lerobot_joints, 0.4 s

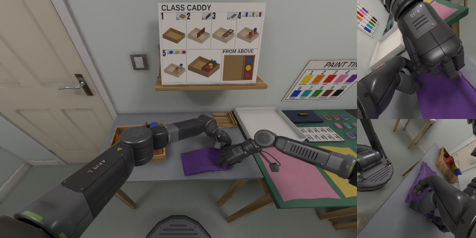R joints 63 65 -86 102 110 -52 -80, 378 -245 20, 10 2 -100, -15 99 0, 21, tips 15 29 124, 24 65 125, 6 65 125, -10 40 67, -21 39 60. L joints 71 -14 -92 46 92 -45 -29, 466 -232 20, -3 -1 -100, -14 99 0, 20, tips 15 -30 124, 23 -64 126, 6 -64 125, -10 -40 66, -22 -39 60. Torso joints 297. Base. Head 0 42. Camera 94 -3 612, 72 0 -70, 0 -100 0
{"right_j1.pos": 62.9, "right_j2.pos": 65.2, "right_j3.pos": -85.9, "right_j4.pos": 102.1, "right_j5.pos": 110.1, "right_j6.pos": -52.0, "right_j7.pos": -80.0, "right_grip.pos": 22, "right_thumb_x.pos": 15.0, "right_thumb_y.pos": 28.8, "right_thumb_z.pos": 124.3, "right_index_x.pos": 24.2, "right_index_y.pos": 65.0, "right_index_z.pos": 125.1, "right_middle_x.pos": 6.2, "right_middle_y.pos": 65.1, "right_middle_z.pos": 124.9, "right_ring_x.pos": -9.7, "right_ring_y.pos": 40.3, "right_ring_z.pos": 66.5, "right_little_x.pos": -20.9, "right_little_y.pos": 39.4, "right_little_z.pos": 60.0, "left_j1.pos": 71.2, "left_j2.pos": -13.6, "left_j3.pos": -92.0, "left_j4.pos": 45.8, "left_j5.pos": 92.4, "left_j6.pos": -44.7, "left_j7.pos": -29.3, "left_grip.pos": 21, "left_thumb_x.pos": 15.4, "left_thumb_y.pos": -29.5, "left_thumb_z.pos": 124.2, "left_index_x.pos": 23.5, "left_index_y.pos": -64.4, "left_index_z.pos": 125.6, "left_middle_x.pos": 6.2, "left_middle_y.pos": -64.3, "left_middle_z.pos": 124.8, "left_ring_x.pos": -10.1, "left_ring_y.pos": -40.2, "left_ring_z.pos": 66.1, "left_little_x.pos": -21.7, "left_little_y.pos": -39.4, "left_little_z.pos": 59.7, "t1.pos": 296.9, "forward.pos": 0.0, "left.pos": 0.0, "turn_left.pos": 0.0, "pan.pos": -0.1, "tilt.pos": 42.0}

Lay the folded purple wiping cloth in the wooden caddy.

{"right_j1.pos": 62.0, "right_j2.pos": 64.4, "right_j3.pos": -86.0, "right_j4.pos": 101.0, "right_j5.pos": 110.0, "right_j6.pos": -51.4, "right_j7.pos": -80.9, "right_grip.pos": 22, "right_thumb_x.pos": 14.3, "right_thumb_y.pos": 29.1, "right_thumb_z.pos": 124.3, "right_index_x.pos": 24.3, "right_index_y.pos": 65.1, "right_index_z.pos": 125.2, "right_middle_x.pos": 6.2, "right_middle_y.pos": 65.2, "right_middle_z.pos": 124.9, "right_ring_x.pos": -9.8, "right_ring_y.pos": 41.0, "right_ring_z.pos": 66.1, "right_little_x.pos": -20.7, "right_little_y.pos": 39.4, "right_little_z.pos": 60.1, "left_j1.pos": 70.5, "left_j2.pos": -14.1, "left_j3.pos": -91.9, "left_j4.pos": 44.6, "left_j5.pos": 92.4, "left_j6.pos": -44.5, "left_j7.pos": -30.2, "left_grip.pos": 21, "left_thumb_x.pos": 15.4, "left_thumb_y.pos": -29.5, "left_thumb_z.pos": 123.9, "left_index_x.pos": 23.5, "left_index_y.pos": -64.3, "left_index_z.pos": 125.6, "left_middle_x.pos": 6.2, "left_middle_y.pos": -64.5, "left_middle_z.pos": 124.9, "left_ring_x.pos": -10.4, "left_ring_y.pos": -40.3, "left_ring_z.pos": 66.4, "left_little_x.pos": -21.4, "left_little_y.pos": -39.5, "left_little_z.pos": 59.8, "t1.pos": 296.8, "forward.pos": 0.1, "left.pos": 0.2, "turn_left.pos": 0.0, "pan.pos": 0.0, "tilt.pos": 42.0}
